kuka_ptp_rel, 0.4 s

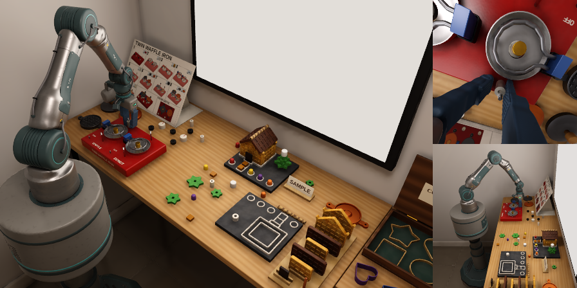R joints -33 43 106 3 29 18, 478 295 61, 0 3 -100, -22 98 3, 24. Torso joints 271. Base. Camera -216 -1058 1139, 52 57 -63, 74 -67 0

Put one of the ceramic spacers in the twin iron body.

PTP_REL {A1 -0.20, A2 -2.19, A3 0.10, A4 -0.18, A5 2.06, A6 0.41}
